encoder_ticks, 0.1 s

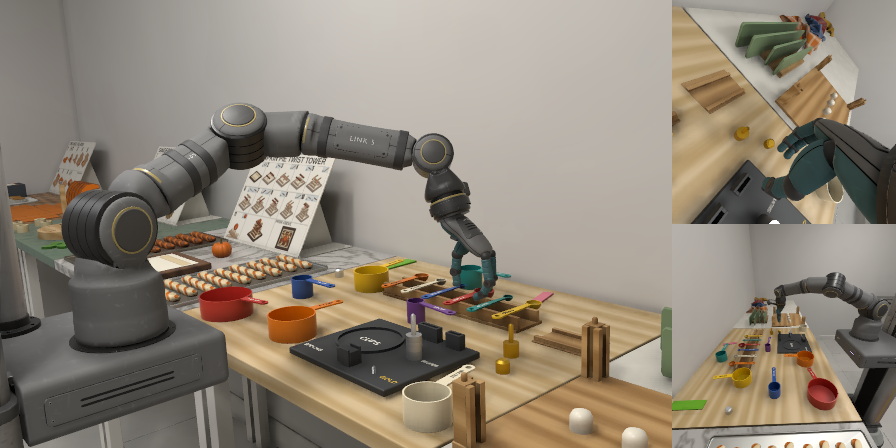R joints -14 62 -64 71 36 61 49, 542 -233 125, -1 23 -97, 1 -97 -23, 37, tips 12 15 104, 18 64 105, 4 64 105. Torso joints 592. Base. Camera -263 -960 444, 59 79 -19, 79 -61 -6
1884,2756,1322,2861,2459,2740,2610,37,12,15,104,18,64,105,4,64,105,592,0,0,2048

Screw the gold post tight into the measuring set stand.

1938,2705,1414,2885,2482,2611,2298,37,12,15,104,18,64,105,4,64,105,593,0,0,2048
